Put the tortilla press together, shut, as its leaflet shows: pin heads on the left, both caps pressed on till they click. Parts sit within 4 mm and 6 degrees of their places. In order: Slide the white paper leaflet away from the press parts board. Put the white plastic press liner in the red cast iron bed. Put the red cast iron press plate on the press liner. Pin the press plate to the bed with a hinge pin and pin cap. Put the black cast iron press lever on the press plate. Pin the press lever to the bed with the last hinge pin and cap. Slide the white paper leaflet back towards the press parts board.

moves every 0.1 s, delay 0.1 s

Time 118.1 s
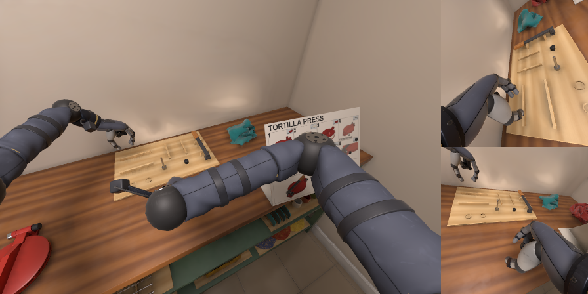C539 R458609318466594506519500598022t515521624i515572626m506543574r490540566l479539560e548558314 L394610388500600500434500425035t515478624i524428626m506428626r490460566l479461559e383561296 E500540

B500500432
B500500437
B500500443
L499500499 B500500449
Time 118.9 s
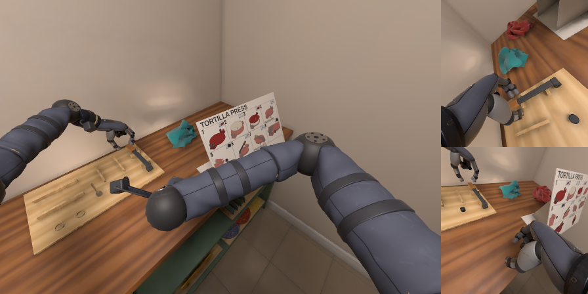C539 R458609317466594506519500598022t515521624i515572626m506543574r490540566l479539560e546558315 L394610388500600500434500425035t515478624i524428626m506428626r490460566l479461559e382561294 E500540

B500500485
R499499499 L498499499 B500500493
hold
R499500500
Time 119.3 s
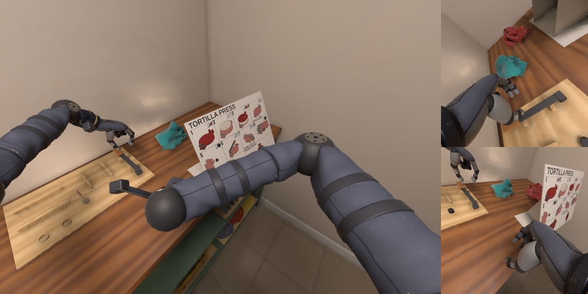C539 R458609317466594506519500598022t515521624i515572626m506543574r490540566l479539560e545558315 L393609387500600500434500425035t515478624i524428626m506428626r490460566l479461559e381561293 E500540

hold
hold
L493507495500499500500
L487516490500498500500
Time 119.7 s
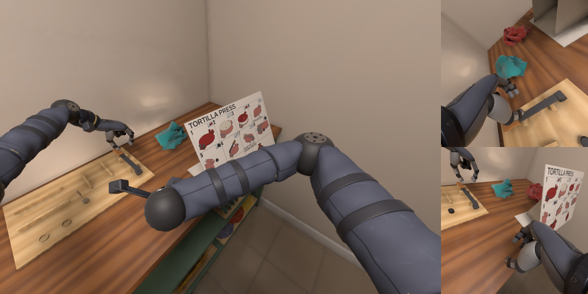C539 R458609317466594506519500598022t515521624i515572626m506543574r490540566l479539560e545558315 L393609387500600500434500425035t515478624i524428626m506428626r490460566l479461559e381561293 E500540

L490525492500498499500
L496530498
L501528501
L502521501
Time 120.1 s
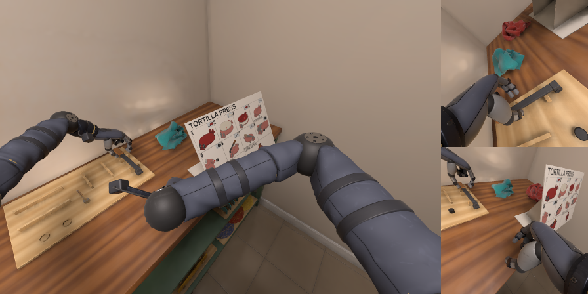C539 R458609317466594506519500598022t515521624i515572626m506543574r490540566l479539560e545559316 L390621385501600500436500423035t515478624i524428626m506428626r490460566l479461559e380567291 E500540

L500513499
L500508499
L500504499
hold
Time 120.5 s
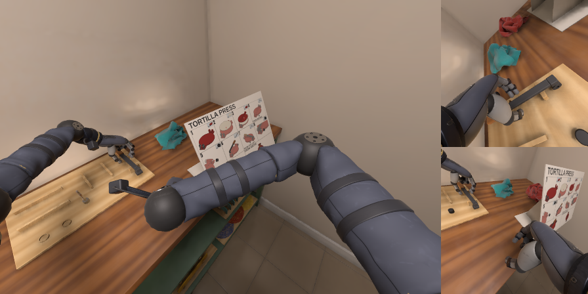C539 R458609317466594506519500598022t515521624i515572626m506543574r490540566l479539560e545558316 L390626385501600500436501423035t515478624i524428626m506428626r490460566l479461559e380569291 E500540

hold
hold
hold
hold
R496499498500499500500 L501500501499500501500t500492500i500509500m500509500
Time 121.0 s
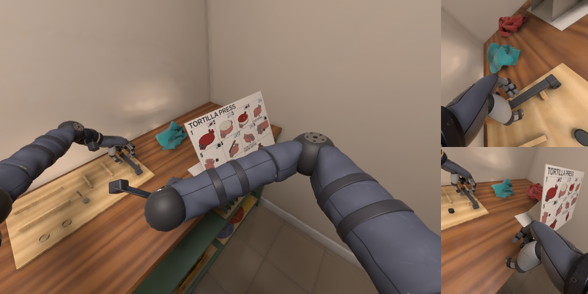C539 R458609317466594506519500598022t515521624i515572626m506543574r490540566l479539560e545558315 L390627385501600500436501423035t515478624i524428626m506428626r490460566l479461559e380570290 E500540

R493499497500498500500e495507499 Lt500496500i500504500m500503500
R494500497500498500500e496508499 Lt501485496i499508498m500507497r500500498l500500499
R498500499 Lt500496500i500506500m500506500r500499500l500501500
L500499500i500504500m500504500r500500501l500500501
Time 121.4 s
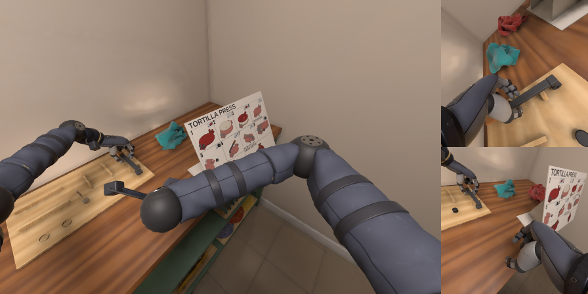C539 R455609316466594506517500599022t515521624i515572626m506543574r490540566l479539560e543560315 L390627385500600499436499423023t515472624i523434625m506433625r490460566l479461559e381569291 E500540

Lt499506502i501502501m500503502r500500501l500500501
Lt500495499i500503499m500503499
Lt502480493i498510497m500509496r500500497l500500497
Lt504467486i497515494m499514492l501500497
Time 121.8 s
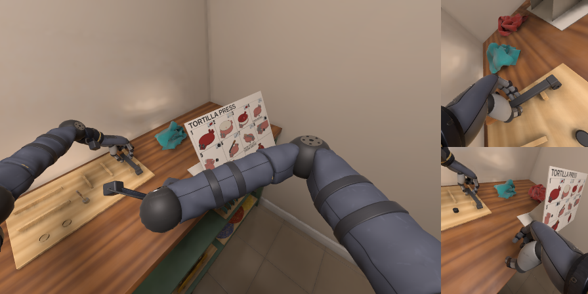C539 R455608316466594506517500599022t515521624i515572626m506543574r490540566l479539560e543560315 L390627385500600499436499423016t515469624i524439625m506438625r490460566l479461560e381569291 E500540

Lt503472487r500500497
Lt503472488i498516494m499514493r500500497l501499497
Lt503473489m499514494r500500497
Lt503474489i498515494r500500497
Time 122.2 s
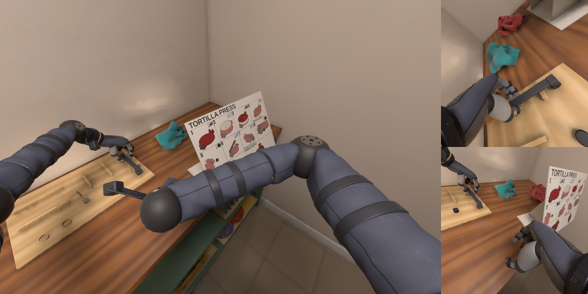C539 R455608316466594506517500599022t515521624i515572626m506543574r490540566l479539560e543560315 L390627385500600499436499423012t515467623i523440625m506439624r490460562l479460556e381569291 E500540

Lt503476490i498514495m500512495r500500497l500500498
Lt503478492i498512496m500511496l500500498
Lt502480493i499511496m500510496r500499497l500500498
L500496499t502481493i499510496m499509496l500499498
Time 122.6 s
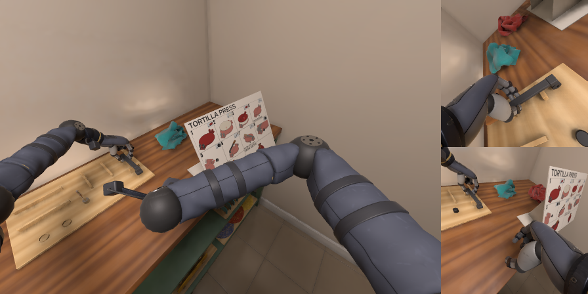C539 R455608317466594506517500599022t515521624i515572626m506543574r490540566l479539560e543560315 L390627385500600499436499423013t515467623i523440625m506440625r491460559l479460553e381569291 E500540

L500492499t501483494i499509497m500508496
L501486500t501484494r499499499
L501480500t501484495l500499499
L501469499r499499499e495485499
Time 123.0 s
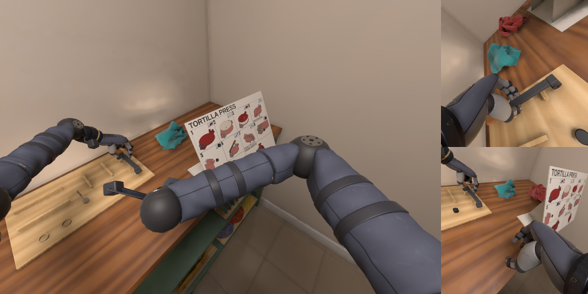C539 R455609316466594506517500599022t515521624i515572626m506543574r490540566l479539560e543560315 L390623385500600499436499423013t515467623i523439625m506439625r490459557l479459552e380567290 E500540

L504462496500503500500t501483495r500499499e494483497
L513466486500513500500e493488494
L522476475500523500500e492493493
L526487469500528500500e492497492
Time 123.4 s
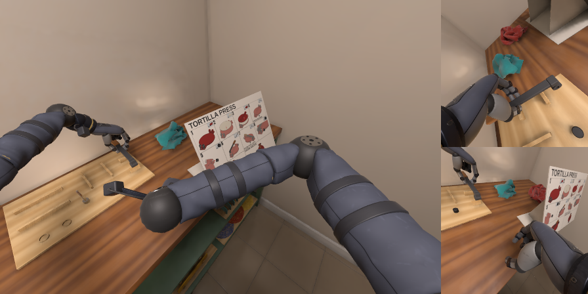C539 R455609316466594506517500599022t515521624i515572626m506543574r490540566l479539560e543560315 L394609381499600500426499433013t515468624i523440625m506439625r490458556l478458551e376562288 E500540

L528494467500531500500e494499493
L528497466499531500500t502484494i499508497m499507497r500499500
L528497467499531499500
L528497468499530499500
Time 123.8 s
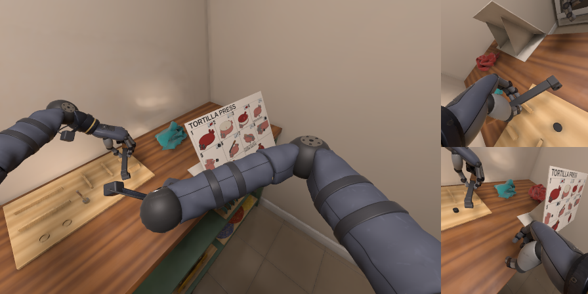C539 R455609316466594506517500599022t515521624i515572626m506543574r490540566l479539560e543560315 L405607366499600500404499472013t515468624i523440625m506439625r490457556l478458551e374562285 E500540

L526498469499528499500
L522498474499524499500t502482494i499509497m500509496
L517498480499518500500t502481493i498510496
L510499489500510500500i498510497
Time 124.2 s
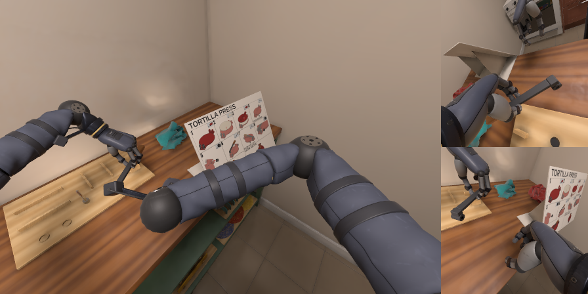C539 R455609317466594506517500599022t515521624i515572626m506543574r490540566l479539560e543560315 L416606354499600500401499511013t515467624i524440625m506439625r490457556l478458551e374563285 E500540

hold
hold
hold
hold
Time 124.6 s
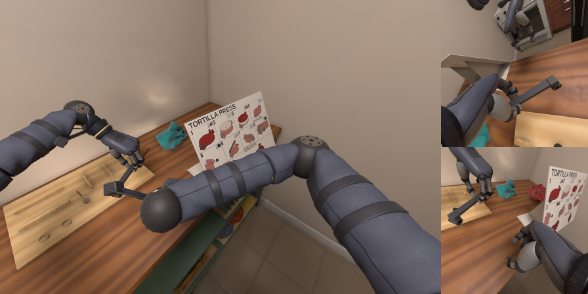C539 R455609316466594506517500599022t515521624i515572626m506543574r490540566l479539560e543560315 L417606352499600500401499517013t515467624i523440625m506439625r490457556l478458551e374563285 E500540

Lt501483494 B500500504
B500500512
B500500523
B500500532
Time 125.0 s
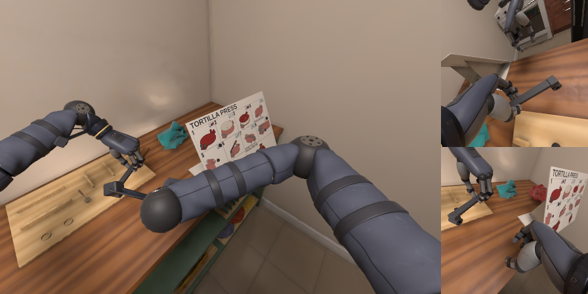C539 R455609316466594506517500599022t515521624i515572626m506543574r490540566l479539560e542560315 L417606352499600500401499517013t515467624i523440625m506439625r490457556l478458551e373563283 E500540

L498499498t502484495i499509497m499508497 B500500541
R499500499 B500500548
B500500555
L500498499 B500500561
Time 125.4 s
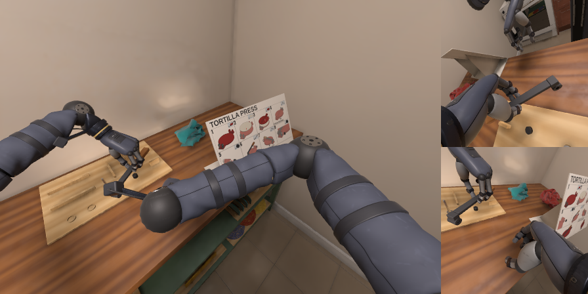C539 R455609316466594506517500599022t515521624i515572626m506543574r490540566l479539560e541561316 L417606352499600500401499517013t515468624i523440625m506439625r490457556l478458551e372563282 E500540

R500499499 Li499508497m500507497 B500500567
B500500571
Lt501485495 B500500575
R500500499 L500499499 B500500578
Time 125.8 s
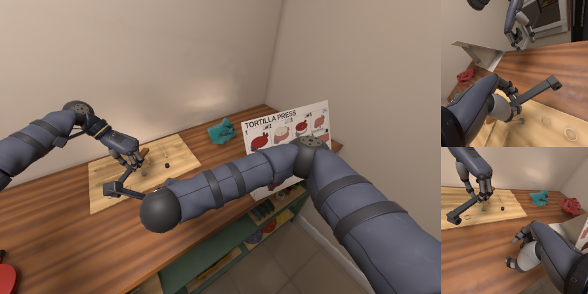C539 R455609316466594506517500599022t515521624i515572626m506543574r490540566l479539560e543560315 L417606352499600500401499517013t515468624i524440625m506439625r490457556l478458551e374563284 E500540

R500500499 B500500579
B500500579
B500500579
B500500578
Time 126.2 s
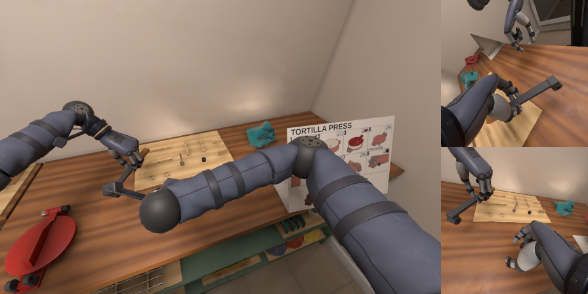C539 R455609316466594506517500599022t515521624i515572626m506543574r490540566l479539560e540561316 L417606352499600500401499517013t514468624i524440625m506439625r490457556l478458551e372563281 E500540

B500500575
B500500571
B500500566
B500500560
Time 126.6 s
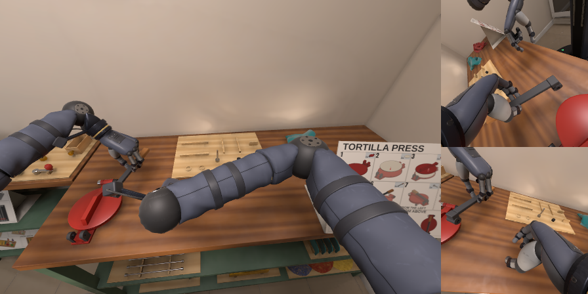C539 R455609316466594506517500599022t515521624i515572626m506543574r490540566l479539560e541561316 L417606352499600500401499517013t514468624i524440625m506439625r490457556l478458551e372563281 E500540

B500500553
Lt502484495 B500500546
L502498500 B500500539
B500500530
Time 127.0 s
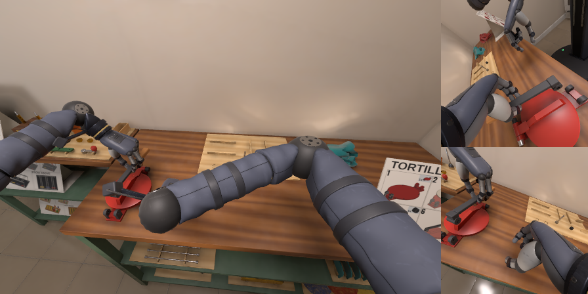C539 R455609316466594506517500599022t515521624i515572626m506543574r490540566l479539560e542561316 L417606352499600500401499517013t514468624i524440625m506439625r490457556l478458551e373563283 E500540

R502499500 B500500521
B500500512
L502499501
hold
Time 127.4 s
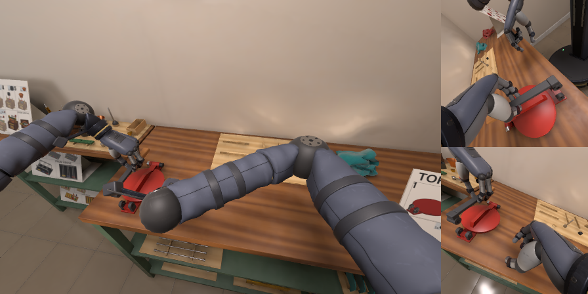C539 R455609316466594506517500599022t515521624i515572626m506543574r490540566l479539560e543560315 L417606352499600500401499517013t514468624i524440625m506439625r490457556l478458551e374563285 E500540

R501500500
hold
hold
R502515500e501521497 L504510500501500505500
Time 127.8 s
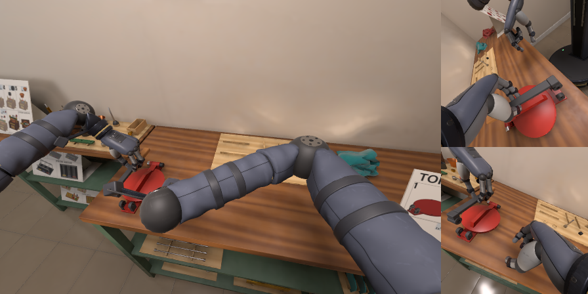C539 R455609316466594506517500599022t515521624i515572626m506543574r490540566l479539560e543561315 L417606352499600500401499517013t514468624i524440625m506439625r490457556l478458551e374564285 E500540

R503530501500501500500e505538495 L508521500503500509500
R504530501e503532494 L509522500502499508500
R503522501 L506515500502499506500
R501512500 L503509500502500504500
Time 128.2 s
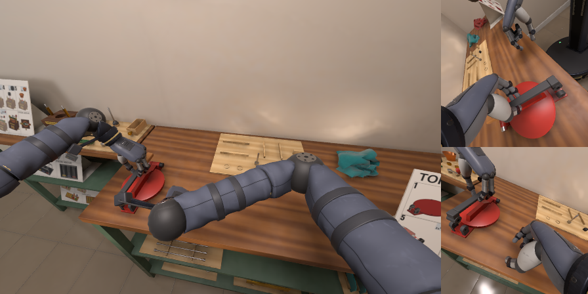C539 R456620317466594506518500598022t515521624i515572626m506543574r490540566l479539560e545573313 L419615353488599503402487515013t515468624i524440625m506439625r490457556l478458551e375565285 E500540

L501505499501500503500
R500500499
L501499500
hold
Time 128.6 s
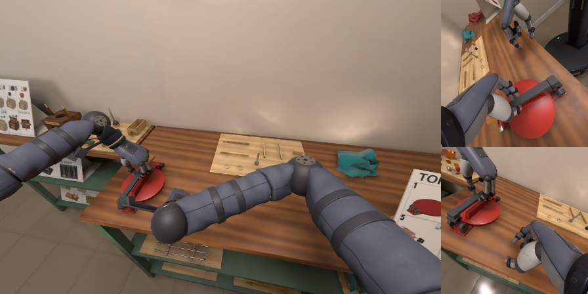C539 R456621317466594506518500598022t515521624i515572626m506543574r490540566l479539560e545574313 L420617353485599504402485515013t515468624i524440625m506439625r490457556l478458551e375566285 E500540

hold
hold
hold
hold
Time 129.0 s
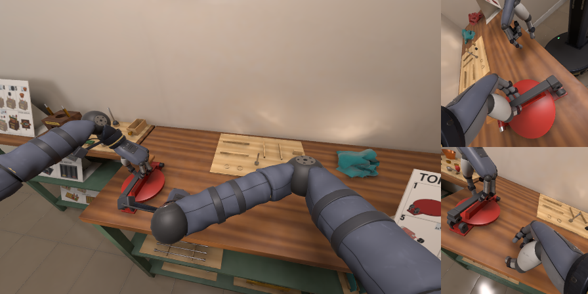C539 R456621317466594506518500598022t515521624i515572626m506543574r490540566l479539560e545574313 L420617353485599504402485515013t515468624i524440625m506439625r490457556l478458551e375566286 E500540

L500498499
hold
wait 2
L500501499
L500502499
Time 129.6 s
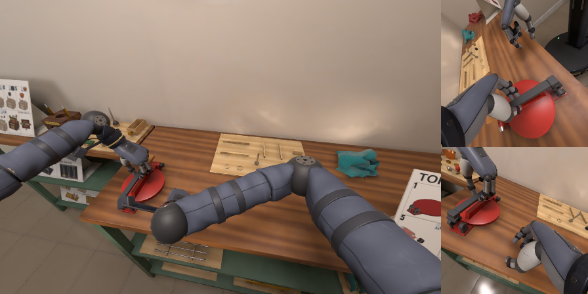C539 R456621317466594506518500598022t515521624i515572626m506543574r490540566l479539560e545574313 L419617353485599504402485515013t515468624i524440625m506439625r490457556l478458551e375565285 E500540

L500502499
L500502499
L501502499
L503501499
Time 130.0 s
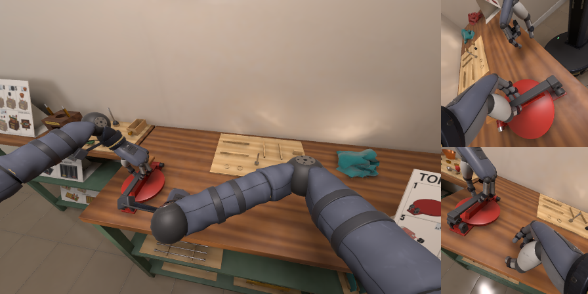C539 R456621317466594506518500598022t515521624i515572626m506543574r490540566l479539560e545574313 L419618352485599504402485515013t515468624i524440625m506439625r490457556l478458551e375566285 E500540

hold
L502499500500500499500
L500500500499500496500
L497501500499500493500
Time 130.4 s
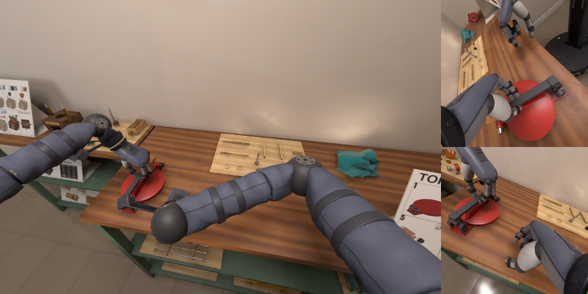C539 R456621317466594506518500598022t515521624i515572626m506543574r490540566l479539560e545574313 L420619352487599504402486515013t514468624i524440625m506439625r490457556l478458551e375567285 E500540

L495502501499500491500
L494502501498500490500
L497501500499500493500
L500500499500500498500
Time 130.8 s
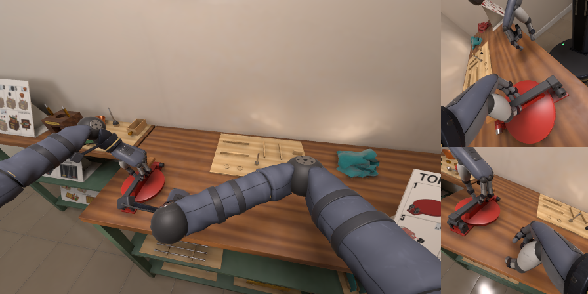C539 R456621317466594506518500598022t515521624i515572626m506543574r490540566l479539560e545574313 L418620353500600501401500516013t514468624i524440625m506439625r490457556l478458551e375569284 E500540

hold
L500498500
hold
L500499500
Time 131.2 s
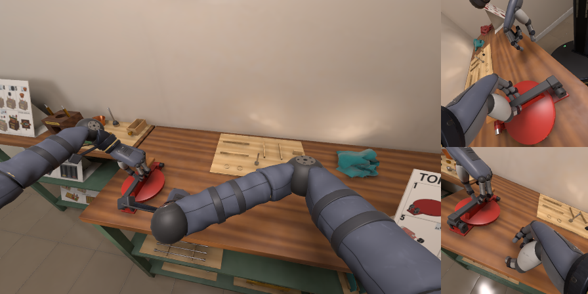C539 R456621317466594506518500598022t515521624i515572626m506543574r490540566l479539560e545574313 L418620353500600501401500516013t514468624i524440625m506439625r490457556l478458551e375569284 E500540

L501501500
L501503500
L501504500500499501500
L500504500
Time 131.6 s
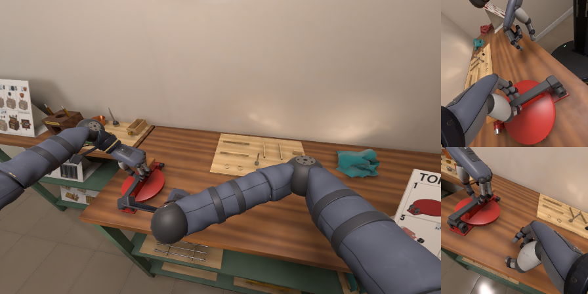C539 R456621317466594506518500598022t515521624i515572626m506543574r490540566l479539560e545574313 L418621353500600501401500515013t514468624i524440625m506439625r490457556l478458551e375570284 E500540

L500504500501500500500
L500504500
L500502499
L501500499
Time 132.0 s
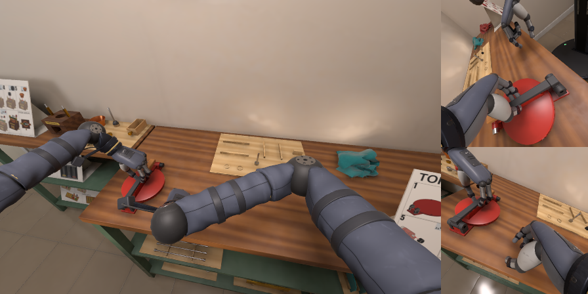C539 R456621317466594506518500598022t515521624i515572626m506543574r490540566l479539560e545574313 L418623353500600502401499515013t514468624i524440625m506439625r490457556l478458551e375570284 E500540

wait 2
L500501500t502488497i499506498m500506498
L500502500t501496499i500502499m500502499
Lt500501500i500499500m500499500
Lt500502500i500498500m500498500
Lt500503500i500496500m500496500
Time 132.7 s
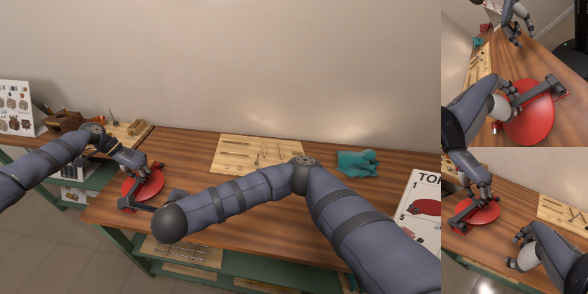C539 R456621317466594506518500598022t515521624i515572626m506543574r490540566l479539560e545574313 L418624353500600502401499515017t514470624i524439625m506438625r490457556l478458551e375571284 E500540

L500500500t500504500i500496500m500496500
L500495500t500506500i500493500m500493500r500501502l500502504
L500490499r500502506l500501503
L500485499r500501504l501502506
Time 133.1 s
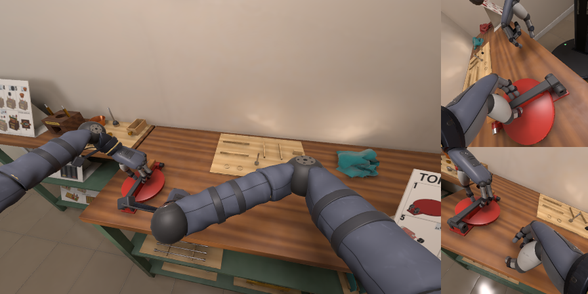C539 R456621317466594506518500598022t515521624i515572626m506543574r490540566l479539560e545574313 L418622353500600502401499515029t514475624i524432625m506431625r490458558l478460554e375570284 E500540

L500481500t501501500l501501504
L500477501r500502503l500500503
L500477500r500502504l500500502e499489503
L500485500l500500502
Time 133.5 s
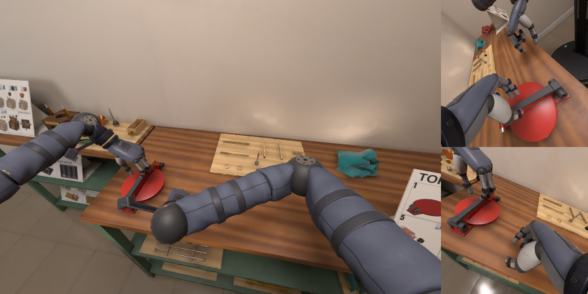C539 R456621317466594506518500598022t515521624i515572626m506543574r490540566l479539560e545574313 L418613353500600502401499515031t515476624i524431625m506430625r490460563l478460558e374566284 E500540

hold
Li500499500r500499501
Lr500499501
L501500500
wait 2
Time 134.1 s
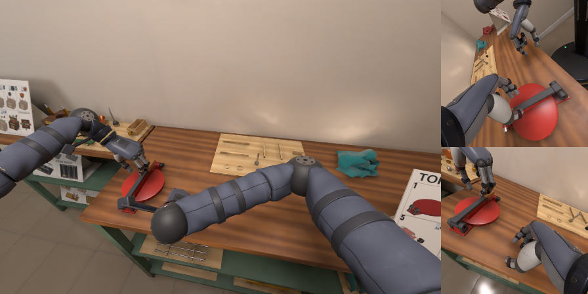C539 R456621317466594506518500598022t515521624i515572626m506543574r490540566l479539560e545574313 L418612353500600502401499515031t515476624i524430625m506430625r490460566l478461559e374566284 E500540

L501500500
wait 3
Lt500501501i500498501m500501500
Lt500508502i499490503m499508496
Lt500521502i497477502m499522478
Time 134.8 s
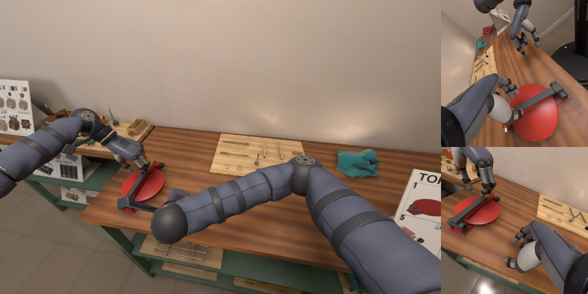C539 R456621317466594506518500598022t515521624i515572626m506543574r490540566l479539560e545574313 L419612353500600502401499515034t515478625i524427626m506432625r490460566l478461559e374566284 E500540

Lt500530499i493471498m500523463
Lt500528497i493475496m501517458
Li494486496m501505471
Lm501501487
